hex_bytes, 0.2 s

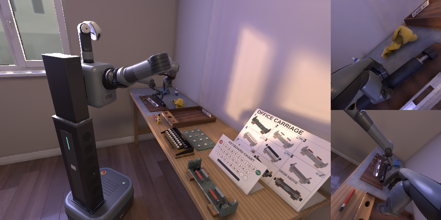R 27 394 1245, 1 100 -1, -20 1 98, 50, tips 17 14 124, 27 80 125, 6 80 124, -13 40 67. L -41 591 1587, 0 100 1, -93 0 -37, 30, tips 17 -26 123, 26 -73 124, 6 -73 124, -13 -40 62. Base. Camera 630, 2 41 91, 100 -5 0

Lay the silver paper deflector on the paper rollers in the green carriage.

8008008008008008007C2800800800800800800800800800800800800800800800800800800D6A8008008008008008008008008007FF7FF7EB800800800
